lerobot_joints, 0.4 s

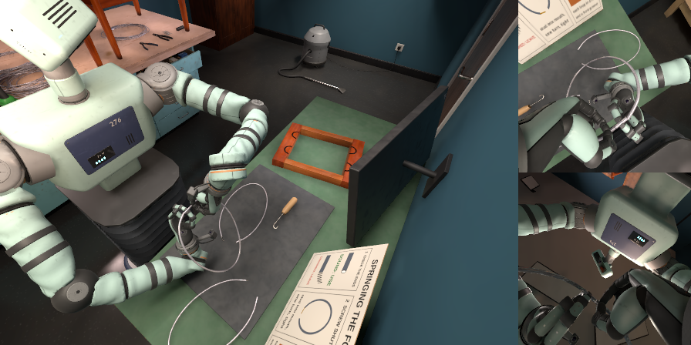R joints 54 22 -83 74 -88 -143 170, 371 -6 285, 37 26 89, -91 -8 40, 0, tips 16 31 91, 16 42 92, 6 38 53. L joints 77 37 -54 97 150 -125 134, 365 20 275, -84 -25 -47, -48 -5 88, 0, tips 15 -32 91, 16 -42 92, 6 -38 52. Torso joints 262. Base. Camera 720 -182 834, -37 54 -76, 82 58 1
{"right_j1.pos": 54.0, "right_j2.pos": 21.7, "right_j3.pos": -83.3, "right_j4.pos": 73.8, "right_j5.pos": -87.6, "right_j6.pos": -142.5, "right_j7.pos": 170.4, "right_grip.pos": 0, "right_thumb_x.pos": 15.8, "right_thumb_y.pos": 31.5, "right_thumb_z.pos": 90.6, "right_index_x.pos": 15.9, "right_index_y.pos": 42.0, "right_index_z.pos": 92.4, "right_middle_x.pos": 5.5, "right_middle_y.pos": 38.1, "right_middle_z.pos": 52.9, "left_j1.pos": 77.1, "left_j2.pos": 37.1, "left_j3.pos": -53.7, "left_j4.pos": 97.4, "left_j5.pos": 149.5, "left_j6.pos": -125.3, "left_j7.pos": 134.4, "left_grip.pos": 0, "left_thumb_x.pos": 15.3, "left_thumb_y.pos": -32.4, "left_thumb_z.pos": 90.9, "left_index_x.pos": 16.2, "left_index_y.pos": -41.9, "left_index_z.pos": 91.9, "left_middle_x.pos": 5.6, "left_middle_y.pos": -37.6, "left_middle_z.pos": 52.2, "t1.pos": 262.0, "forward.pos": 0.0, "left.pos": 0.0, "turn_left.pos": 0.0}

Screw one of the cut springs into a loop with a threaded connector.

{"right_j1.pos": 58.8, "right_j2.pos": 22.3, "right_j3.pos": -85.5, "right_j4.pos": 72.4, "right_j5.pos": -96.6, "right_j6.pos": -147.0, "right_j7.pos": 166.2, "right_grip.pos": 0, "right_thumb_x.pos": 17.9, "right_thumb_y.pos": 41.5, "right_thumb_z.pos": 85.4, "right_index_x.pos": 18.0, "right_index_y.pos": 33.6, "right_index_z.pos": 85.9, "right_middle_x.pos": 5.5, "right_middle_y.pos": 37.7, "right_middle_z.pos": 53.2, "left_j1.pos": 74.9, "left_j2.pos": 40.0, "left_j3.pos": -53.5, "left_j4.pos": 104.7, "left_j5.pos": 149.5, "left_j6.pos": -120.9, "left_j7.pos": 137.3, "left_grip.pos": 0, "left_thumb_x.pos": 19.2, "left_thumb_y.pos": -55.3, "left_thumb_z.pos": 68.9, "left_index_x.pos": 20.2, "left_index_y.pos": -24.4, "left_index_z.pos": 78.0, "left_middle_x.pos": 5.6, "left_middle_y.pos": -37.6, "left_middle_z.pos": 52.3, "t1.pos": 262.1, "forward.pos": 0.1, "left.pos": -0.2, "turn_left.pos": 0.0}
